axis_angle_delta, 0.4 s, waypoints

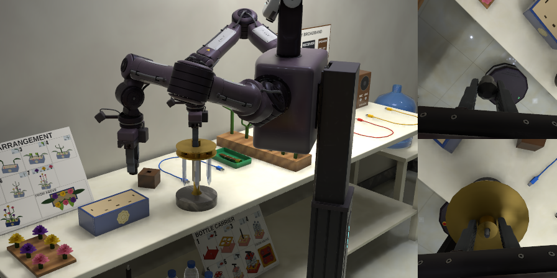R 404 -137 243, 0 0 -100, 34 -94 0, 37. L 420 324 330, 0 0 -100, 16 -99 0, 31. Base. Camera -281 1675 967, 31 -89 -35, -94 -33 0

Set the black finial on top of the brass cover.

right position: 0.0 -0.6 4.5; gripper: 4.6
left position: -0.3 -9.1 0.3; rotation: -0.01 0.00 -1.00 8.6; gripper: 2.1
